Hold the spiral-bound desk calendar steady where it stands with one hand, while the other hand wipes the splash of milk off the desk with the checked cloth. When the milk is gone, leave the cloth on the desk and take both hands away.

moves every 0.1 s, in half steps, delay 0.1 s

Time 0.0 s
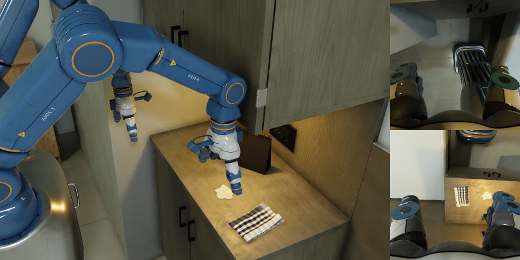C531 R515641436500600500457500590115t500428616i515570617m485570617e456550401 L443660520500600500543500410115t500572616i515429617m485429617e396544511

hold
R500502500 L500502500
R500512500e500512500 L500512500e500512500
R499524498e499526498 L500524500e498526501
R499536498e499538498 L498536501e498538501
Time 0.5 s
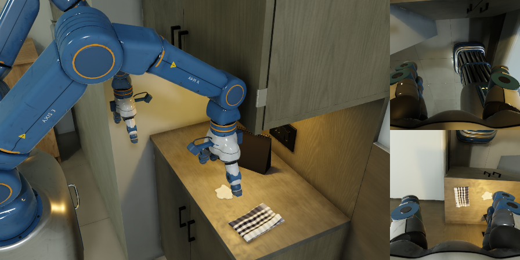C531 R515645436500600500457500590115t500428616i515570617m485570617e456553401 L443664520500600500543500410115t500572616i515429617m485429617e397547511

R500544500e501542502 L500544500e502542499
R498552501e503544503 L499552498e509546501
R498546501e503542501 L500546500e504542500
R500540500e500540500 L498540501e500540500
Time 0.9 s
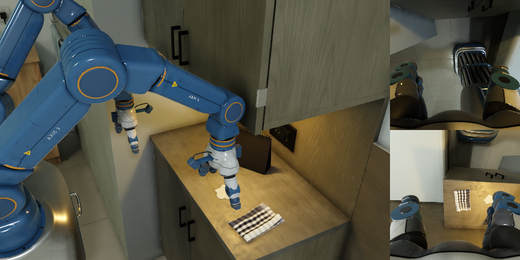C531 R515654436500600500457500590115t500428616i515570617m485570617e457562401 L443673520500600500543500410115t500572616i515429617m485429617e398556511

R499538498e500540500 L497538499e500540500
R499536498e499540498 L499538498e498540501
R500540500e500542500 L500542500e500542500
R500542500e500542500 L500542500e500542500
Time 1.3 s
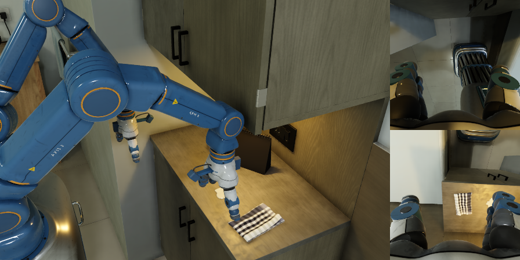C531 R515663436500600500457500590115t500428616i515570617m485570617e457571401 L443682520500600500543500410115t500572616i515429617m485429617e398565511

R500542500e500542500 L500540500e500540500
R500538500e500540500 L500538500e499540498
R498540501e500540500 L500540500e500540500
R498538501e500540500 L498538501e498540501
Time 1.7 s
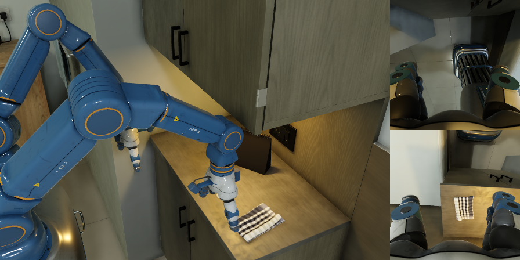C531 R515673436500600500457500590115t500428616i515570617m485570617e457580401 L443692520500600500543500410115t500572616i515429617m485429617e398574511

R500538500e500540500 L498538501e497540499
R499536498e497540499 L499538498e497540499
R499532498e497538499 L499532498e493538498
R500522500e497530499 L500522500e491528499
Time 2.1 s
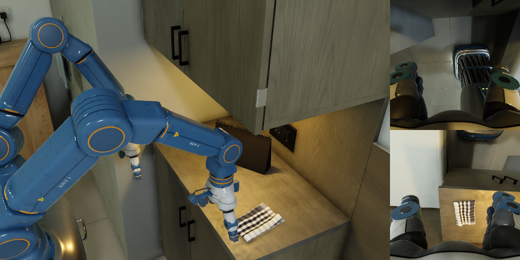C531 R515681436500600500457500590115t500428616i515570617m485570617e456589401 L443700520500600500543500410115t500572616i515429617m485429617e397583511

hold
hold
hold
hold
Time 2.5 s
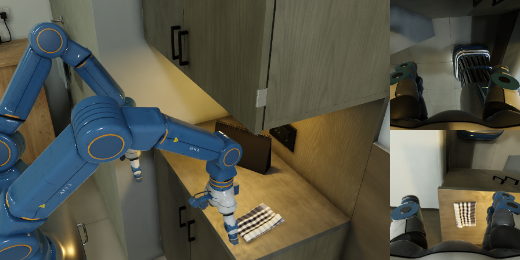C531 R515681436500600500457500590115t500428616i515570617m485570617e456591401 L443700520500600500543500410115t500572616i515429617m485429617e396584511

hold
R503504503t500501500i500498500m500498500 L507498506500502496500t500499500i500502500m500502500
R507508508502498499500t500507500i500492500m500492500 L518494513501506491500t500492500i500508500m500508500
R514514516501496497500t500512500i500488500m500488500 L537488525503514484500t500488500i500512500m500512500
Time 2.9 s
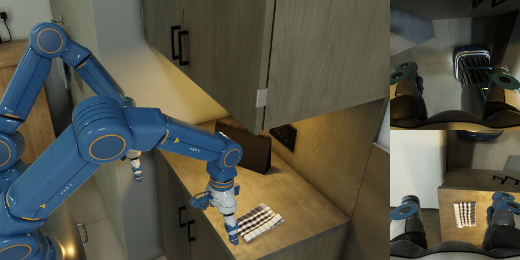C531 R516682437500600501457500590114t500430616i515567618m485567618e457592401 L445700521503600500541499409115t500570616i515432618m485432618e396585511

R524518523500496496500t500511499i500489499m500489499 L553484534503520480500t500489500i500511500m500511500
R531522531502496495500t500510499i500490499m500490499 L568480545503524473500t500490499i500510499m500510499
R535526536503494497500t500511500i500489500m500489500 L576478550503526469500t500489500i500511500m500511500
R535528536503494497500t500512500i500488500m500488500 L577476552504528466500t500489500i500511500m500511500
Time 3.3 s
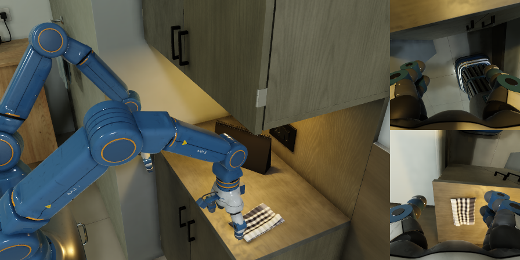C531 R522687443503600502453500588087t500444616i515554617m485554617e462597406 L459695530522598500524495403088t500556616i515446617m485446617e394587517

R537526535504494494500t500512500i500488500m500488500 L580476553504528466500t500489500i500512500m500512500
R537526535504494494500t500511500i500488500m500488500 L580476553504528466500t500489500i500510500m500510500
R535526536502494495500t500512500i500488500m500488500 L579476552504528466500t500494500i500505500m500505500
R535528536502494495500t500512500i500488500m500488500 L580476553504528466500t500499500i500501500m500501500
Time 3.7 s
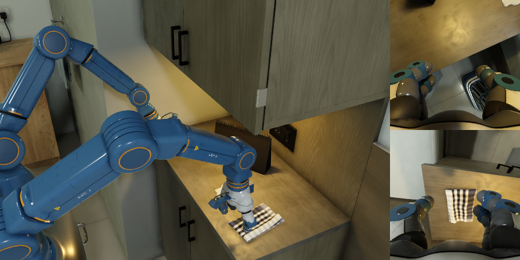C531 R531694452506600504449500586057t500459616i515539618m485539618e467606412 L479690543548588496499496400064t500544616i515457618m485457618e392595528

R535526536504494494500t500503499i500497499m500497499 L580476553504528466500t500498500i500502500m500502500
R537526535504496494500t500511497i500491498m500491498 L579476552504528464500t500489498i500509499m500509499
R537526535502496495500t500504500i500496500m500496500 L581476551504528464500t500498500i500502500m500502500
R534526534502494495500t500508498i500494499m500494499 L579478552503528467500t500494499i500505499m500505499e506604557
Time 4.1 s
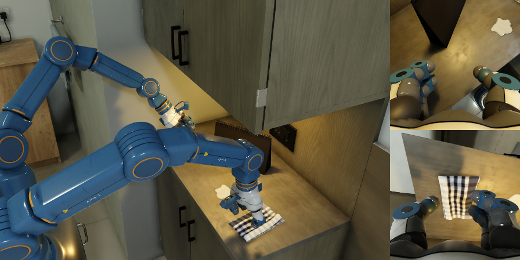C531 R539700460509599507445500584042t500467615i515532617m485532617e472617417 L496684555566574486477502403055t500539616i515461617m485461617e392611541

R533526532502494495500t500500501i500500501m500500501 L576478550503526469500t500503500i500498500m500498500
R529522527502496495500t500505499i500496499m500496499 L564480545502522471500
R524516523502496495500t500498502i500501501m500501501 L551484532502518476500
R514510516t500498501 L534490522503512484500
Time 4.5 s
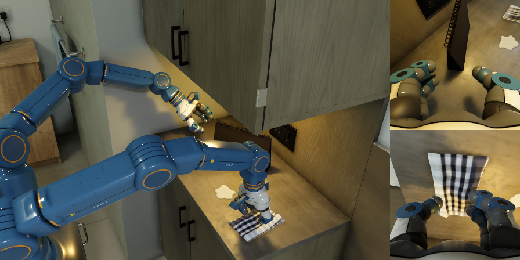C531 R545704465512599508443500582037t500470615i515530617m485530617e474627423 L508681563575562476464508407058t500541616i515460617m485460617e397631548

R507506508 L519494512501508491500
R503502503i500501500m500501500 L508496504500504496500
hold
hold
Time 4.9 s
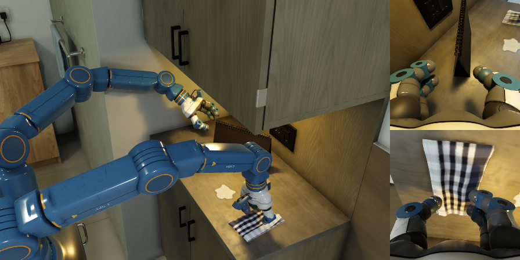C531 R546705466513599509442500582041t500467616i515531617m485531617e475630424 L511680565576559474461511409059t500541616i515460617m485460617e400635547

hold
L500500500
Lt500498500i500503500m500503500
L503500497t500495500i500505500m500505500
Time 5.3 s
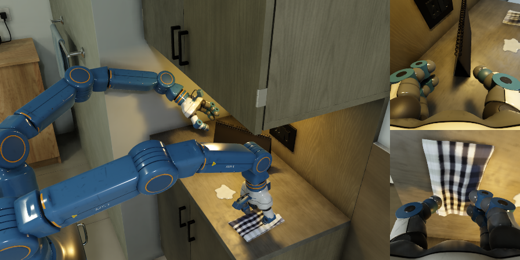C531 R546705466513599509442500582042t500467616i515532617m485532617e475630424 L511680565576559474461511409059t500541616i515460617m485460617e400635547

L508500493
L517500487t500495500i500505500m500505500
L523502483t500495500i500505500m500505500
L526504479t500495500i500505500m500505500
